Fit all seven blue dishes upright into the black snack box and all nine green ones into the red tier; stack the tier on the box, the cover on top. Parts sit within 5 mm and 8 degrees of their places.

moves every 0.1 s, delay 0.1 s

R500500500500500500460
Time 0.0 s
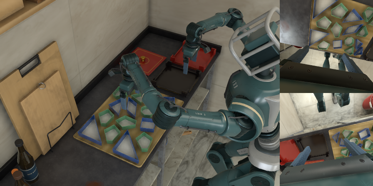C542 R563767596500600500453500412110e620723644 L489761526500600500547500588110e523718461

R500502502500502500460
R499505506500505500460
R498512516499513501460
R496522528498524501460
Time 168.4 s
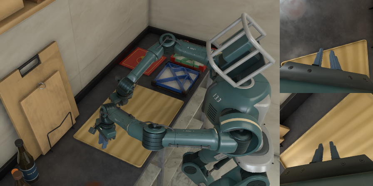C542 R468811570474591531582504557022e533736602 L455811502480598491444496583022e513738452

hold
hold
R500500500
B500500499
B499498493
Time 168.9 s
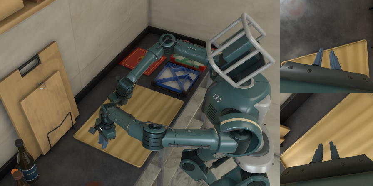C542 R468811570474591531582504557022e533736602 L455811502480598492444496583022e513738452

B497494480
B494490465
B491487453
B489484442
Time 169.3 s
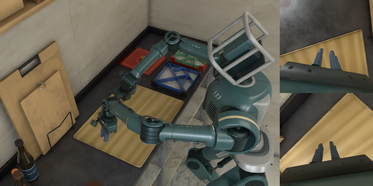C542 R474811583476591533586504550022e540736608 L456811516480598493450496587022e511738460

B488481434
B487480428
B487480427
B487480428
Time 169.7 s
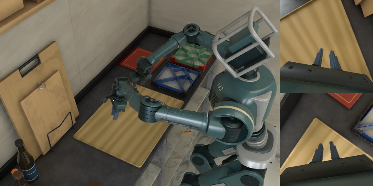C542 R499811616483591537595504532022e566736626 L468811555479598497469496595022e509738486

B488481432
B489483437
B491485447
B493488459
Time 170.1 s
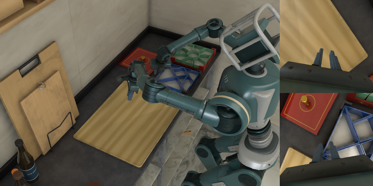C542 R531811645491591540599505511022e604736642 L488811592478598502490496599022e515738520

B495492473
B497497486
B500499492
B504497485
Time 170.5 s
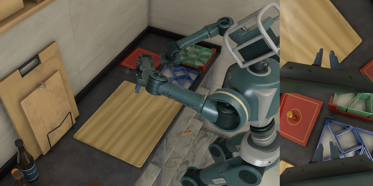C542 R540811651494591540600505505022e612736644 L494811600478598503495496600022e517738527

B508493471
B511490457
B513487445
B514485436
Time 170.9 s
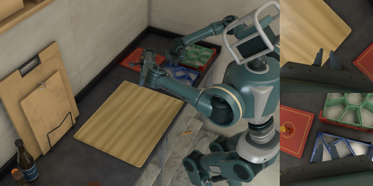C542 R555811667499591541600504493022e626736651 L503811622479598506508496600022e517738547

B515484430
B516484427
B516483426
B516484429
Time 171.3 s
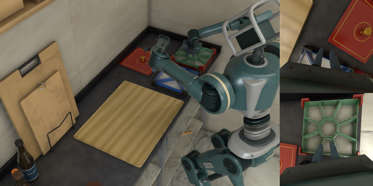C542 R587811689508591540596504472022e652736658 L526811657481598510529496596022e523738580

B514485435
B513487443
B510490454
B507493467
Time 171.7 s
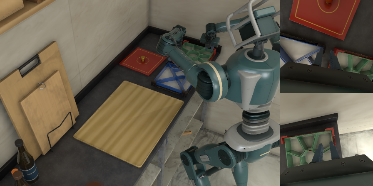C542 R615811702514591538589505455022e674736660 L550811681483598513545496589022e534738606

B504496481
hold
hold
hold
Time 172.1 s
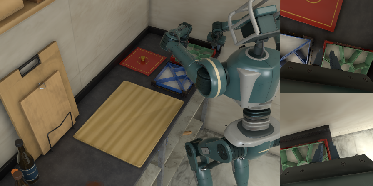C542 R621811704516591538588504452022e679736660 L555811685483598514548496588022e536738610

hold
hold
R497505501 L495503501
R494510501500500499500 L490508501
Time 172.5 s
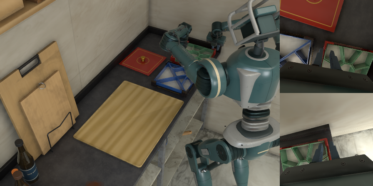C542 R620811704516591538588505452022e678736660 L554811685483598514548496588022e536738610

R495518500 L491516501
R498523500 L495521500
R501521500 L499519500
R500513500 L500513500
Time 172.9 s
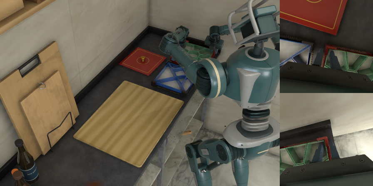C542 R619819704517591538588503452022e675740660 L551818685483598514548496588022e536742610

R500506500 L500506500
hold
R500500500 L500500500
R500500499500500500478 L500500500500499500477
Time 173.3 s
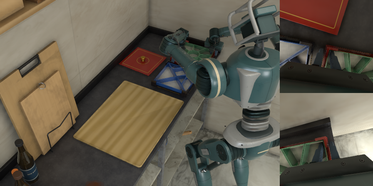C542 R619821704517591538588504452022e675742660 L551820685483598514548496588022e536744610

hold
hold
hold
hold
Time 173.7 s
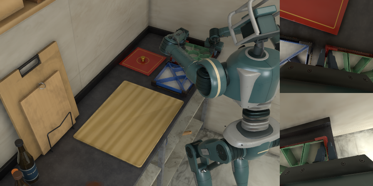C542 R619821704516591538588504452011e675742660 L551820685483598514547495588010e536744610

hold
hold
hold
hold
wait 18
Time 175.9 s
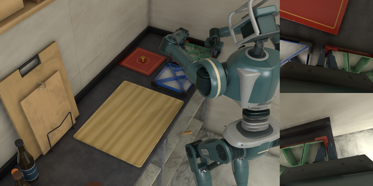C542 R619821704517591538588504452011e675742660 L551820685484598514547495588010e536744610

hold
hold
hold
R500500501
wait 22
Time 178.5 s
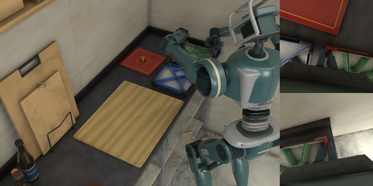C542 R619821704517591537588503453010e675742660 L551820685484598514547496588010e536744610

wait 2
R500495501 L499497500
R500489500 L499490500
R500480500 L499481500
R500473500 L499472501
R500472500 L499471500e496482496
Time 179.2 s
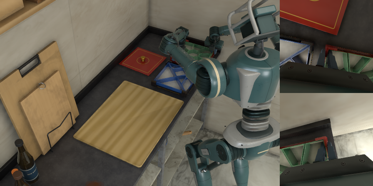C542 R619818704517591537588503452010e675740660 L551817685484598513547496588009e536742610

R498473498 L497473498e495480495
R492474489 L491474489e485482489
R485476480 L484476480e476483483
R478484472 L477484473e470486477
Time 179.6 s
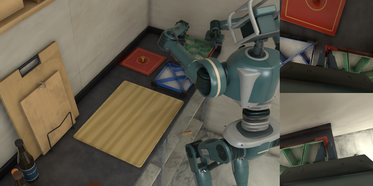C542 R618807702517591537588503452010e676734660 L550806683484598513547496588009e532735608

R475492469 L474492470e469488473
R475498468 L474497468
R475498468500500501500 L474497468
R475499467 L474497468
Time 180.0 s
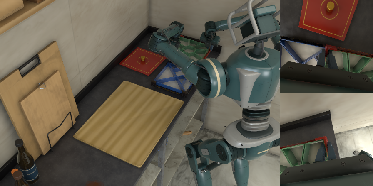C542 R608803690517591538588503452010e669732659 L540802671483598514548496588009e520730597

R475499467e476498495 L474498468
R475499467e474496493 L474498468500500500500
R475498468 L474498469
R475499468 L474498468e481498465
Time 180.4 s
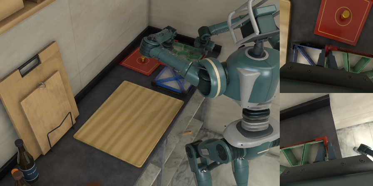C542 R597803676517591537587504452010e659731656 L529802657483598513548496588009e509729583

R475499468 L474497469501500500500e483498465
R475499467 L474497468
R475499467 L475498468
R475499467 L474498468
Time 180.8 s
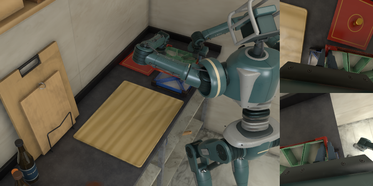C542 R584803660517591538587504452010e644732650 L517802641483598514548496587009e500730564

R476499468500500501500 L475498470
R478499471 L477497472
R482499476 L481497477
R490499486500500500500 L489498486
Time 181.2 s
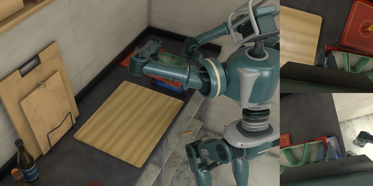C542 R574803648517591538587504451010e634733644 L507802629483598514548496587009e497733549

R496499494 L495498495
L499498500
R501500500
L500499500501500500500
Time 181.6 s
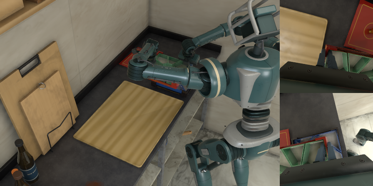C542 R572803645517591538587504451010e633734643 L505802626483598514548496587009e496734548

hold
hold
hold
hold
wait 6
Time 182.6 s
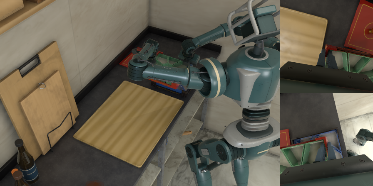C542 R572804645517591538587504451009e633734643 L505802626483598514548496587009e496734548

hold
hold
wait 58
R507498501 L506497500500500500500
R515499501499499500500 L514497501e501495505
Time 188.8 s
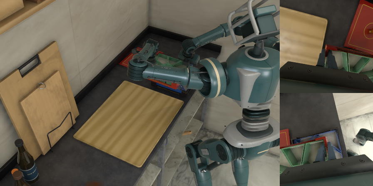C542 R572804645517591537587504451009e633734644 L505802626483598514548496587009e496734548

R527500503 L527498501499499500500e502493512
R534502504498499500500 L535500501499499500500e503494517
R530506503 L530505501499499499500e503497516
R519510501 L519509500
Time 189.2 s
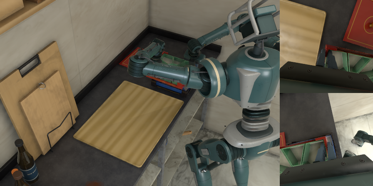C542 R582804646516592536588503452009e641732649 L515803627483598512547498588009e497731553

R509510500 L509511499500500499500
R503508500 L503509500
R501505500500500500500 L501504500
L500500500
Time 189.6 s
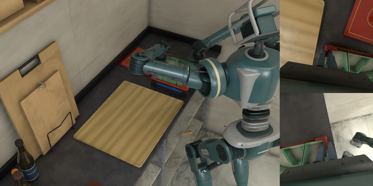C542 R587809646517592535588502452009e644735651 L520808627483598511547498588009e498732556

hold
R500499500 L500499500
hold
hold
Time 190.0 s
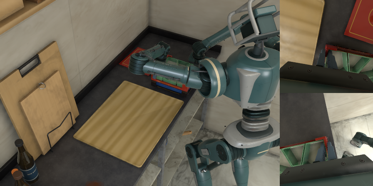C542 R587810646517592535588502452009e644735651 L520808627483598511547498588009e498732557

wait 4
R500500500 L500499500
R500501500 L500500500
hold
hold
L501499500
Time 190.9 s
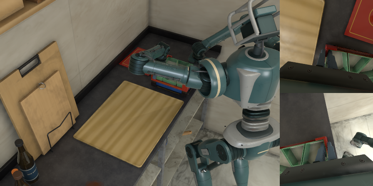C542 R587810646517592535588502452009e644735651 L520809627483598511547498588009e498733556

hold
hold
hold
hold
hold
hold
hold
hold
hold
R500501500
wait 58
L500500500500500500500
hold
R500501500
hold
R500501500500500501513 L500500500500500500513
hold
hold
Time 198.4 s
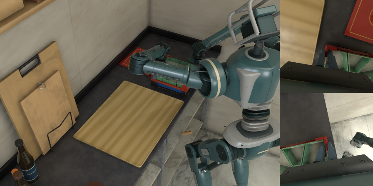C542 R587810646517592535588502452014e644735651 L520809627484598511547498588015e498733557

hold
hold
hold
R500494500 L500494500
R500487500 L500487500501500500524
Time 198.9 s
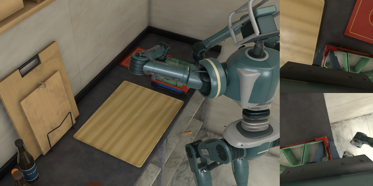C542 R587810646517592535588502452022e644735651 L520809627484598511547498588022e498733557

R500476500 L498479501
R500467500 L494475501500501500500
R500462500 L483481504498504499500
R500464500 L470491507497506497500
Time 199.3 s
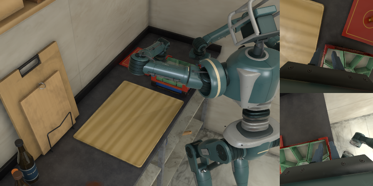C542 R587799646516592535588503452022e647728651 L518799627484598512548498587044e497731553

R500473500 L456498509497509496500
R500483500 L448500511497510496500e500501501
R500492501 L444500512496511496500
R500498501 L444499513495512496500
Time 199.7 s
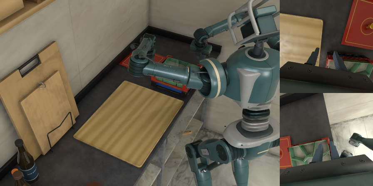C542 R587789646516592535588503452022e648724650 L501798631491599509558498582046e497732553

L445500511495511496500
L448500511496510497500
L459500508497509498500
L472500506498507499500
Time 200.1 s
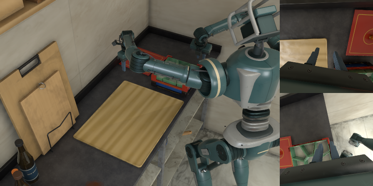C542 R587788646517592535588503452022e648723650 L475798636499600502571499570046e500734565

L486500503
L495500502499501500500
hold
hold
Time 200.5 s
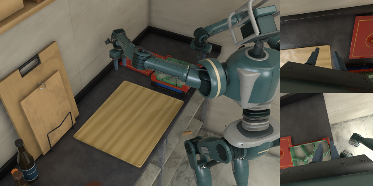C542 R587788646517592535588503452022e648723650 L470798637500600501574499567046e501735569

hold
hold
B502499495
B507496482
B513491464
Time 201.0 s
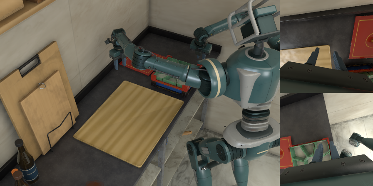C542 R588788647517592535587503451022e650724651 L471798639500600501575499566046e501735573

B518487449
L501500501 B521486440
B521486440
B519487446
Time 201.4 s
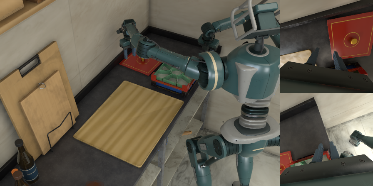C542 R606788662522592532579503438022e669723656 L489798672500600500584499554046e510735604

B514490460
B508495479
hold
hold
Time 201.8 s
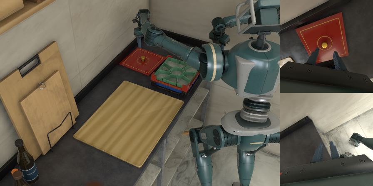C542 R619788670525592529572503431022e679724658 L504798692500600500589500545046e516735619

hold
hold
hold
hold
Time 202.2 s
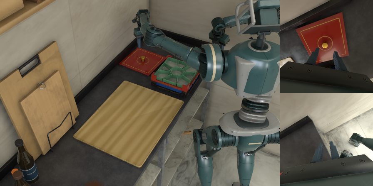C542 R619788670525592530572502431022e678724658 L503798691500600500589500545046e515735618

L500501499
L499503497
L499508494500499500500
L499515495
L499521498
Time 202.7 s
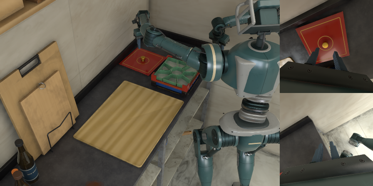C542 R619788670525592530572503431022e678724658 L503800690500600500589500546046e514736617

L500524500
L500524500
L500524500
L500524500
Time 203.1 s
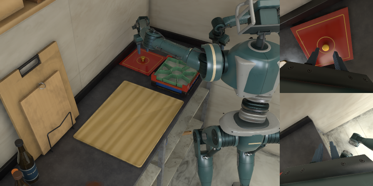C542 R619788670525592530572503431022e678723658 L503811690500600500589500546046e514741617

L500524500
L500523500
L501517500
L501511500
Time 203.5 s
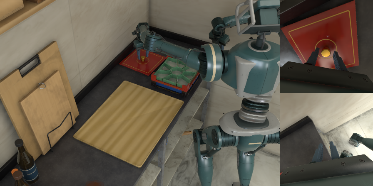C542 R619788670525592530572503431022e678724658 L503821690500600500589500546046e515745619

Le501500502
hold
hold
L500500500500500500460
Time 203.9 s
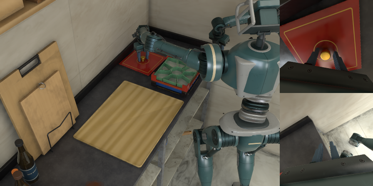C542 R619788670525592530572502431022e678724658 L503823690500600500589500546046e516745619

L499500500500500500460
L500500500500500500460
L500500500500500499463
hold
